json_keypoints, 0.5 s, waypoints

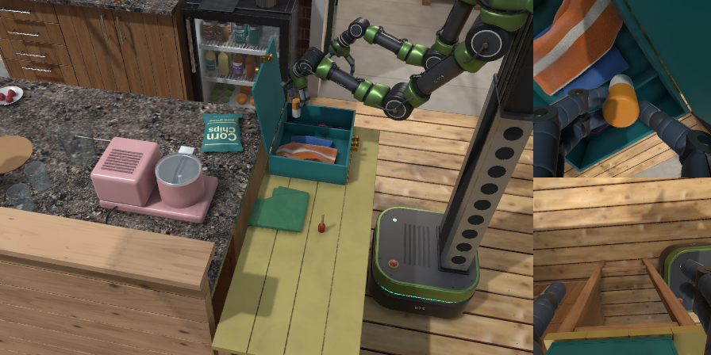R 523 -370 141, 0 -6 -100, -100 -1 0, 112, tips 0 -65 146, 12 64 147, -12 64 146. L 654 -15 214, 0 0 -100, 74 -67 0, 24, tips 0 21 145, 12 -21 146, -12 -19 146. Base. Camera 447 1619 1472, 14 -68 -72, -98 -19 -1
{"right": {"points": [523.1, -362.0, 260.9, 588.5, -369.0, 140.8, 456.6, -370.1, 141.4], "thumb": [0.0, -65.1, 145.7], "index": [11.5, 63.9, 146.8], "middle": [-11.5, 63.9, 146.3]}, "left": {"points": [654.1, -14.9, 334.1, 670.5, -29.8, 214.1, 637.8, -0.3, 214.1], "thumb": [0.0, 21.3, 145.3], "index": [11.5, -20.8, 146.5], "middle": [-11.5, -18.9, 146.0]}, "base": [0.0, 0.0, 0.000]}

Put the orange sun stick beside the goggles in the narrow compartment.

{"right": {"points": [522.6, -358.7, 262.1, 588.1, -366.1, 142.1, 456.2, -367.2, 142.7], "thumb": [0.0, -65.2, 145.6], "index": [11.5, 64.2, 146.7], "middle": [-11.5, 64.3, 146.2]}, "left": {"points": [653.7, -11.4, 334.4, 664.5, -21.6, 214.5, 643.0, -2.2, 214.4], "thumb": [0.0, 11.0, 142.2], "index": [11.5, -10.2, 142.9], "middle": [-11.5, -11.9, 144.0]}, "base": [0.3, -29.3, 0.000]}
